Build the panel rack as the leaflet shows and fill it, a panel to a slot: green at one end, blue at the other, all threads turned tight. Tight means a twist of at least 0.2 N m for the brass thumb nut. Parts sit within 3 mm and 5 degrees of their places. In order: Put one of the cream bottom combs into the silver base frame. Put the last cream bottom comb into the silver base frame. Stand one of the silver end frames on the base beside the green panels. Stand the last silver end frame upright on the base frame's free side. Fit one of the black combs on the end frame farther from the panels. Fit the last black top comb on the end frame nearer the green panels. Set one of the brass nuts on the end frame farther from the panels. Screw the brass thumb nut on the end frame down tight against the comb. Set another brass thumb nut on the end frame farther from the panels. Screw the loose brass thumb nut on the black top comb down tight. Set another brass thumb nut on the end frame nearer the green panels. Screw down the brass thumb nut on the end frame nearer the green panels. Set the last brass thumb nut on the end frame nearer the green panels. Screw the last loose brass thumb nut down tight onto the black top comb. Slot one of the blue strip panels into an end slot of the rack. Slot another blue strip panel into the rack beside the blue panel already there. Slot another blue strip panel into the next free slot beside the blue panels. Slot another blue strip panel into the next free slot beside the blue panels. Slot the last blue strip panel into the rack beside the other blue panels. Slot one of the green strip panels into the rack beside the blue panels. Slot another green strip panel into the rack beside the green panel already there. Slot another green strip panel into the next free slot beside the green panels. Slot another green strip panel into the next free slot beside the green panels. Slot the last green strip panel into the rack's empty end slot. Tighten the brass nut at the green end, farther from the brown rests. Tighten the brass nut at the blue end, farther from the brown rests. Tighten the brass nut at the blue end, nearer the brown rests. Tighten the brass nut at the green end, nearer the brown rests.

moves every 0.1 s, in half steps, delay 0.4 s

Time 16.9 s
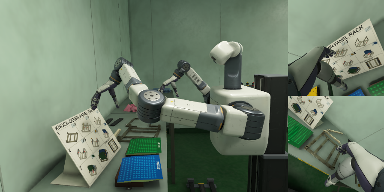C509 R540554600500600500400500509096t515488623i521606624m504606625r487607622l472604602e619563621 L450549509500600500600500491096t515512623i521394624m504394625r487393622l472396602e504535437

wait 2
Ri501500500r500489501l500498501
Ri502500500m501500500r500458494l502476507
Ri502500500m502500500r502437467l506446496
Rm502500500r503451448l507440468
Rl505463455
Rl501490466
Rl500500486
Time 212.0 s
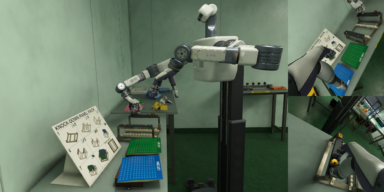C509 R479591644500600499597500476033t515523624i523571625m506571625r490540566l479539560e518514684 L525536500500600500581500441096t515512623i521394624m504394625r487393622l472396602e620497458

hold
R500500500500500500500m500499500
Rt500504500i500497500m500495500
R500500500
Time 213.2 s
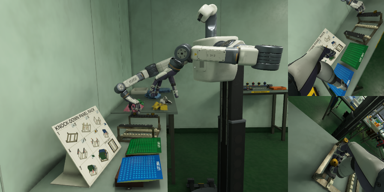C509 R478591644500600500599500489023t515527624i523566625m506564625r490540566l479539560e516514681 L525536500500600500581500441096t515512623i521394624m504394625r487393622l472396602e620497458

R500498500497624501500t506541480i497481492m499478489l501500497
R500498500497624501500i497480492m499478489r500500497l501500497e567474587
R500498500499610502500t506538482i497481493m498478490r500500497
R500498500499598502500t505533485i497484494m498482492r500500497l500500498
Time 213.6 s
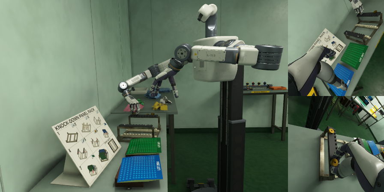C509 R478592644500600501568501427019t515529623i524564625m506563625r490540565l479539559e524514695 L525536500500600500581500441096t515512623i521394624m504394625r487393622l472396602e620496458

R499500497499582502500t505528489i497488496m499485494r500500497l500500498
R498500499499568502500t504521492i498491497m499488495l500500498
R498500499500560500500t502514496i498495499m500492497r499501497l500501498
R500500500498556499500t501507498i499498499m500495498l500501498
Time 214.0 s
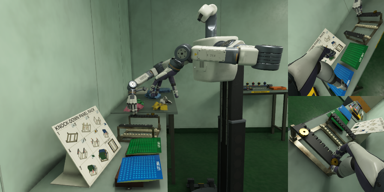C509 R478592644501600501492501400017t514531624i525563624m507563625r491540561l479539555e536510712 L525536500500600500581500441096t515512623i521394624m504394625r487393622l472396602e620497458

R501500498498556499500t500506498i499497499
R500500500500560500500t500508498i499496499r500502499l500501499
R500500500500570500500t501514497i499494499m500492497
R500500500500582500500t503523493i498490497m500488495r500502500
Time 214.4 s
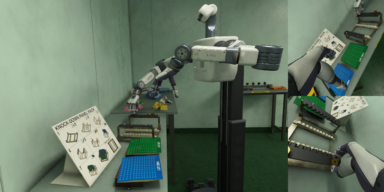C509 R478592644500600501445501416018t516530624i524564625m506563625r490540558l479540553e540506717 L525536500500600500581500441096t515512623i521394624m504394625r487393622l472396602e620497458

R499500502502594501500t505531487i498486495m499483492
R497500501502606501500t504528488m499484493
R497500501502618501500t503525490i498488496m499486494
R497500501502624501500t502523491i498489496m500487494e462566428
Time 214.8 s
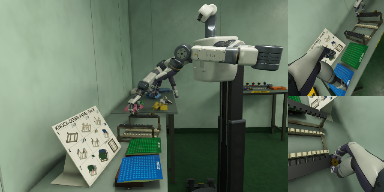C509 R478592644501600500416501445019t515529624i524564625m506563625r490542556l478541551e543509718 L525536500500600500581500441096t515512623i521394624m504394625r487393622l472396602e620497458

R497500501502626501500t502522492i498491497m500489495r500500499
R497500501501626498500t502521493i499492498m500490496
R499500502501612498500t503521493i499493498e465552413
R499498502503568499500t503520494
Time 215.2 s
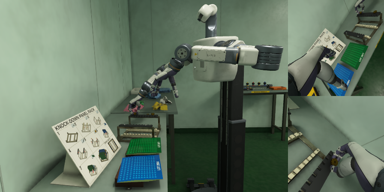C509 R478592644501600499401501513018t516530624i524563625m506562625r490543556l478541551e541519712 L525536500500600500581500441096t515512623i521394624m504394625r487393622l472396602e620497458

R499498502503528499500t503519494i499494498m500491496
R499500502501506498500t503518494
Rt503518495
hold
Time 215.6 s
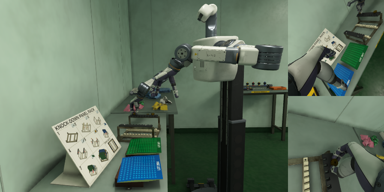C509 R478592644499600499442501582018t515529624i524563625m506562625r490543556l478541551e534532695 L525536500500600500581500441096t515512623i521394624m504394625r487393622l472396602e620496458

Rt502515496i499496499m499493497
R497500501501494498500t501506499i500498500m500497499
R499500502501484498500t500499500i500501500m500501500
R499498502500450500500t500497500i500503500m501503500
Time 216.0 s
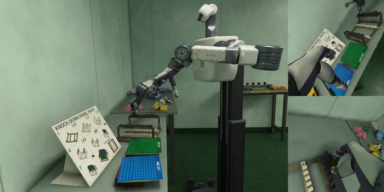C509 R478592644499600499453500588019t515529624i524563625m506562625r490543556l478541551e533533692 L525536501500600500581500441096t515512623i521394624m504394625r487393622l472396602e620497458

R497500501498412499500t500496499i500505500m500505500
R500500500501388498500t500496500i500506501m500508500r500498503l501498502e532442585
R502500501501382498500t500496500i500504500m500506500r500498506l501498505
R503498499500380500500t500499500m500503500r500499505l500498505
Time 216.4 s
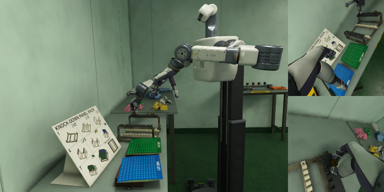C509 R478591644500600500449500586021t515527624i524563625m506563625r490543556l478541551e533532693 L525536500500600500581500441096t515512623i521394624m504394625r487393622l472396602e620497458

R503498499498382499500i500501500r500500503
R503498499498386499500r500500502l500500502
R502500501498396499500r500500502l501500502e507436532
R500500500497412501500r500500502
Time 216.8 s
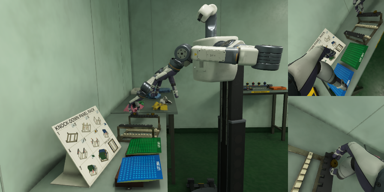C509 R478591644500600500406500534033t515522624i524569625m506571625r490541559l479540553e538523708 L525536501500600500581500441096t515512623i521394624m504394625r487393622l472396602e620497458

R497498501497426501500r500500502l500500502
R497500501498438499500r500500502
R499498502500444500500
R499500502500444500500r500499501
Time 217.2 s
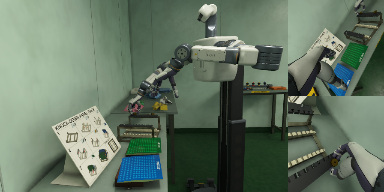C509 R479591644501600501409501458033t515522624i524570625m506571625r490541563l479539557e543511717 L525536500500600500581500441096t515512623i521394624m504394625r487393622l472396602e620497458

R500500500500442500500
R499500497498436499500r500500501
R501498498497424501500
R501500498497408501500
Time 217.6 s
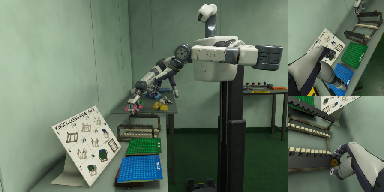C509 R478591644501600501437501422033t515522624i524570625m506571625r490541565l478539559e540505717 L525536500500600500581500441096t515512623i521394624m504394625r487393622l472396602e620497458

R501500498500392500500
R499500497500384500500
R499500497500380500500e433518413
R500502500500380500500
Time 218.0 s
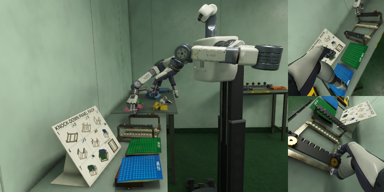C509 R478591644501600501477501403033t515522624i524570625m506571625r490540566l478539559e537507714 L525536500500600500581500441096t515512623i521394624m504394625r487393622l472396602e620497458

R500500500502380501500
R500500500502382501500e447496411
R499502502503382499500
R498500503503412499500
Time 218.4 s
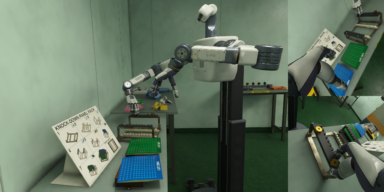C509 R478591644500600500551500414033t515522624i524570625m506571625r490540566l478539559e527513701 L525536501500600500581500441096t515512623i521394624m504394625r487393622l472396602e620497458

R499500502503456499500
hold
hold
hold
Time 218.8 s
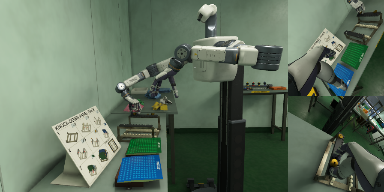C509 R479591644500600499598500478033t515522624i524570625m506571625r490540566l478539559e517513684 L525536500500600500581500441096t515512623i521394624m504394625r487393622l472396602e620497458

Rt500504500i500495500m500495500
hold
Rt500504500i500495500m500495500
R500500500502506501500t500503500i500496500m500495500
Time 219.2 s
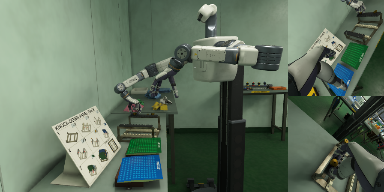C509 R478591644500600500600500497033t515522624i524570625m506571625r490540566l478539559e515513680 L525536500500600500581500441096t515512623i521394624m504394625r487393622l472396602e620497458

R500500500502532501500t500503500
R501502503500562500500t500503500m500498500
R501502503499592502500t501508498i499496498m500496498r500500499e530502562
R499502502499612502500t503524492i498488496m499488495r500500497l501501498
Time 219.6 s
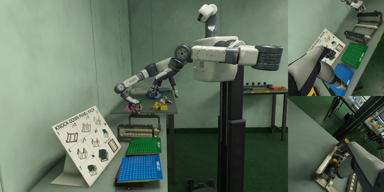C509 R478591644500600500600500497025t515526624i524565625m506566625r490540566l478539559e515513680 L525536500500600500581500441096t515512623i521394624m504394625r487393622l472396602e620497458

R499500502500622500500t505536484i497482493m499482491
R499500502498624499500t505534485r500500497l501501497e563490596
R500500500499624502500t505533486i497482494m499482492r500500497
R500500500499624502500t505530488i497483494m499483493l500500498
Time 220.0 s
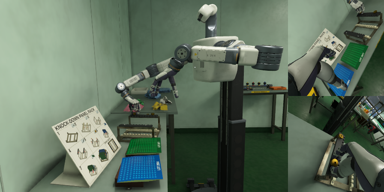C509 R478592644499600501592501460021t514528624i524563625m506564626r490540566l478539559e519514687 L525536500500600501581500441096t515512623i521394624m504394625r487393622l472396602e620497458

R499500502499612502500t504526490i497485495m499486494r500500497l500500498
R499500502499596502500t503521493i497489496m500489495l500500498e539466549
R499500502499580502500t502514496i497492498m500492497r500500497l500501498
R497500501499568502500t502510498i498495499m500495498l500501498
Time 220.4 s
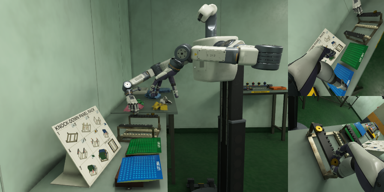C509 R478592644500600501531501405017t514530623i525562625m506563625r490540562l479540556e530512705 L525536501500600500581500441096t515512623i521394624m504394625r487393622l472396602e620497458

R500500500500560500500t501507499i499496499m500496499r499501498l500501498
R500500500500554500500t500506499m500497499
R500502500500556500500i499496499r500501499
R500502500500560500500i499497499r500502499
